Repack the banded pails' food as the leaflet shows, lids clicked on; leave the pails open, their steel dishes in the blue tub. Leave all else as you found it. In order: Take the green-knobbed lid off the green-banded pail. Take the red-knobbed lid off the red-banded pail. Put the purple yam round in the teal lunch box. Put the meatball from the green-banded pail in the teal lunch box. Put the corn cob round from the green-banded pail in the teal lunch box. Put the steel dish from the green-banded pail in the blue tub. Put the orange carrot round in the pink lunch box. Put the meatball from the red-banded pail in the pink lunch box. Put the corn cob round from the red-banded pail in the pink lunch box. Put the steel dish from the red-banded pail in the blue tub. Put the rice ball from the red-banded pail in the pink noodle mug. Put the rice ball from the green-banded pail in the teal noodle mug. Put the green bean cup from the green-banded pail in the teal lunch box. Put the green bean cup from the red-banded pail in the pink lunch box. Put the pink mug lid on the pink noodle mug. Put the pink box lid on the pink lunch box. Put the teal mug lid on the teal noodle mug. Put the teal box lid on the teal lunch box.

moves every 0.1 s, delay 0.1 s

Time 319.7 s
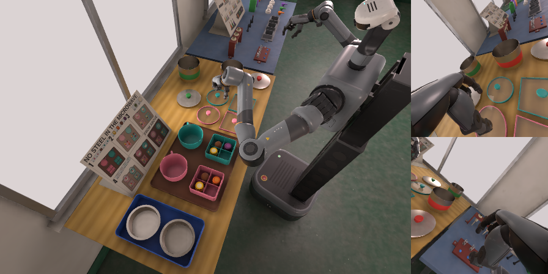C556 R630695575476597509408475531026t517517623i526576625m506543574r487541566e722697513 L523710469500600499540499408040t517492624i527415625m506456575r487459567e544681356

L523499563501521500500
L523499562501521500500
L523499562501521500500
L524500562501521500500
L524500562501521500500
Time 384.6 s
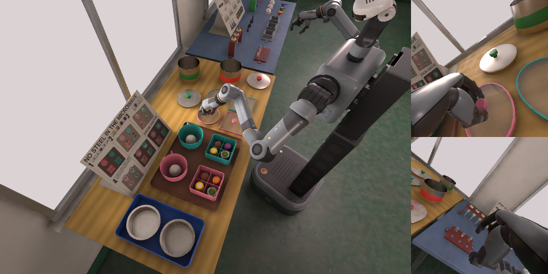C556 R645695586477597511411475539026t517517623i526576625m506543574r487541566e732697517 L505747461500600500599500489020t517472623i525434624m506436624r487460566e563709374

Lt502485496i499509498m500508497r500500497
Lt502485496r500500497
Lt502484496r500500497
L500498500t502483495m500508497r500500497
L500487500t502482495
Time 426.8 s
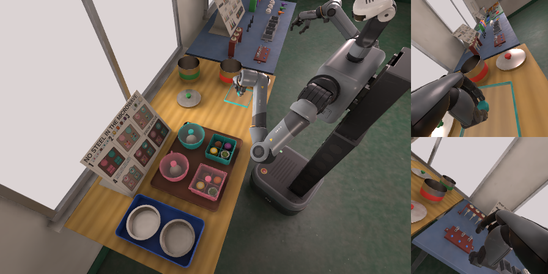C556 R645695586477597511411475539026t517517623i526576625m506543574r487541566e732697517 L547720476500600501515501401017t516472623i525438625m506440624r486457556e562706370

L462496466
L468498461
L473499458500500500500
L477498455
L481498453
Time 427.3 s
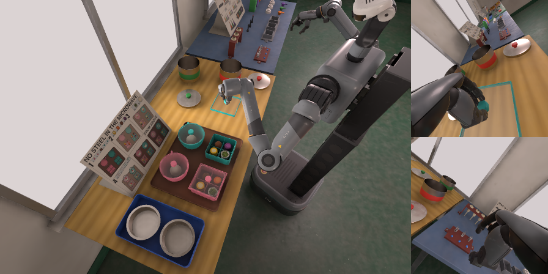C556 R645695586477597511411475539026t517517623i526576625m506543574r487541566e732697517 L528718456500600501515501401017t517472623i525438626m506440624r486457557e567701358

L484499452
L486499452
L488499451
L488499451e521501490
L489499451
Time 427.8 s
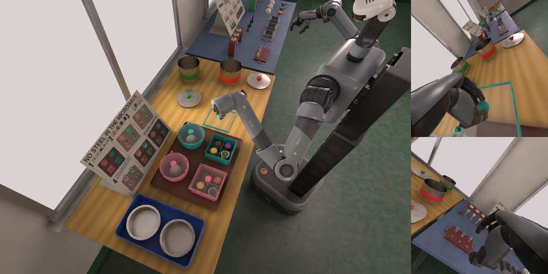C556 R645695586477597511411475539026t517517623i526576625m506543574r487541566e732697517 L520717433499600501515501401017t517472623i525438626m506440624r486457557e580699348

L489499452
L490501456
L492504463
L495510476500500500500
L497515487
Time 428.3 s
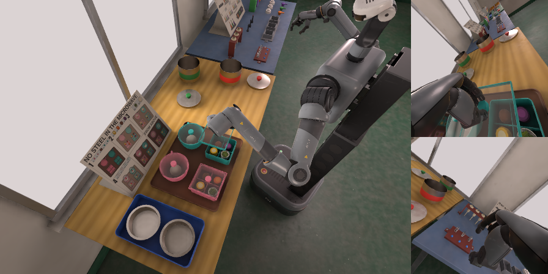C556 R645695586477597511411475539026t517517623i526576625m506543574r487541566e732697517 L514717405499600501515501401017t517472623i525438626m506440624r486457557e589699344

L498513495
L500507499
L500503501499500500500
hold
hold
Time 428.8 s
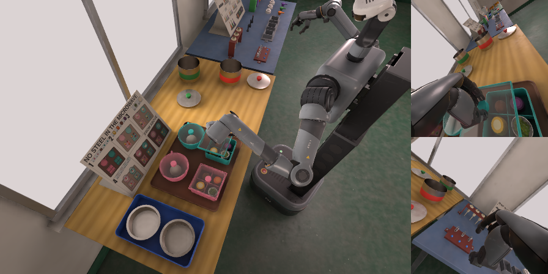C556 R645695586477597511411475539026t517517623i526576625m506543574r487541566e732697517 L513722402500600501515501401017t517472623i525438626m506440624r486457557e591700344

hold
L508503499499500499500
L515507499497501498500
L515511499496501498500
L512514499497501498500
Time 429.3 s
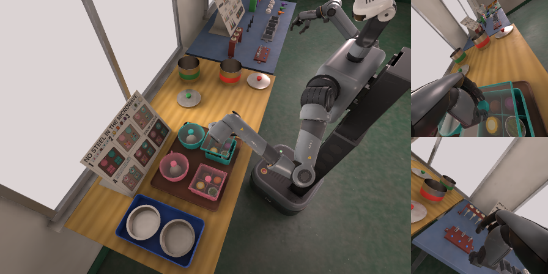C556 R645695586477597511411475539026t517517623i526576625m506543574r487541566e732697517 L517724401501600497514497401017t517472623i525438626m506440624r486457557e593700344

L506514500497500498500
L502512500497500498500
L501507497
L502503493500500501500
L503503492503500502500
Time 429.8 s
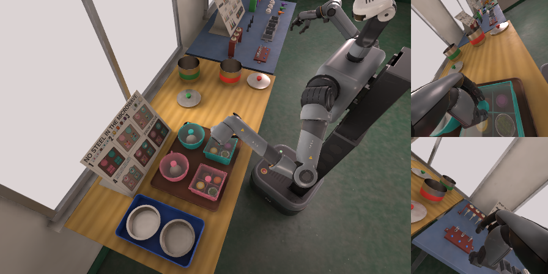C556 R645695586477597511411475539026t517517623i526576625m506543574r487541566e732697517 L519730400504600493513493401017t517472623i525438626m506440624r486457557e595700343

L503505494505500502500
L502506496506500502500
L501506497506500502500
hold
L500502499501500500500
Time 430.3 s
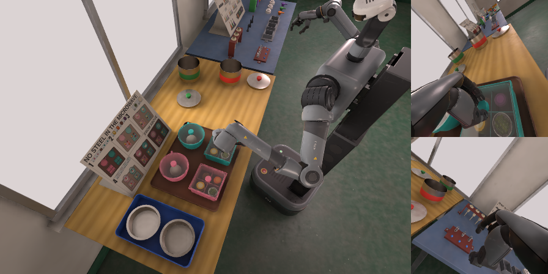C556 R645695586477597511411475539026t517517623i526576625m506543574r487541566e732697517 L520732398500600502514502401017t517472623i525438626m506440624r486457557e601702344

L500502500500500500500
hold
L500503500
L500505500
L500508500
L500510500
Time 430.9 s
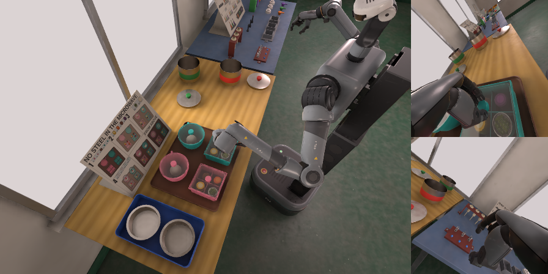C556 R645695586477597511411475539026t517517623i526576625m506543574r487541566e732697517 L520732398499600503514503401017t517472623i525438626m506440624r486457557e602703344

L500513500
L500515499
L500516499
L500517500
R497499499
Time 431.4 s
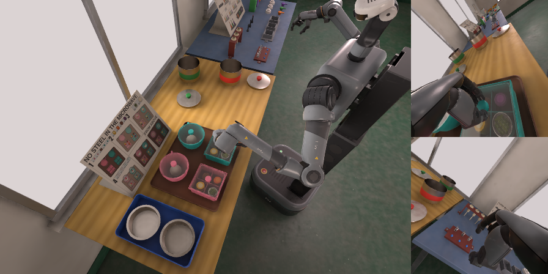C556 R646695587477597511411474539026t517517623i526576625m506543574r487541566e732697517 L520733398498600503514504401017t517473623i525438625m506440623r486457557e602703344

L500516499
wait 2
L500512499
L500507499
L500502499
L500499499
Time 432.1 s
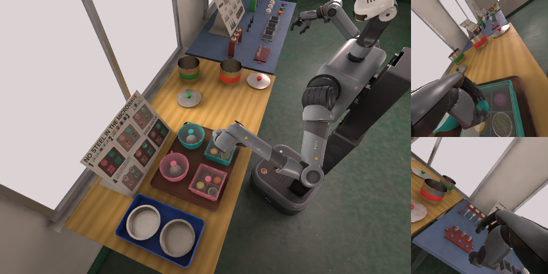C556 R646695586477597511411475539026t517517623i526576625m506543574r487541566e732697517 L520733398499600503514503401017t517473623i525438625m506440624r486457557e602703344

R499499500 L500497499
L500496500
hold
hold
hold
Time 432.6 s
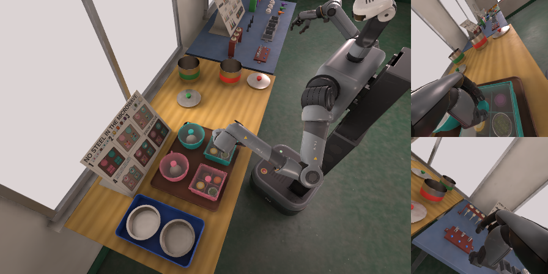C556 R645695586477597511411475539026t517517623i526576625m506543574r487541566e732697517 L520732398500600503514503401017t517472623i525438626m506440624r486457557e602702344

L500501500t502482495i499512496m500508497
L500502500t501494499i500504499m500503499
Lt500501500i500499500m500499500
Lt500501500m500498500
L501499500t500501500i500498500m500498500
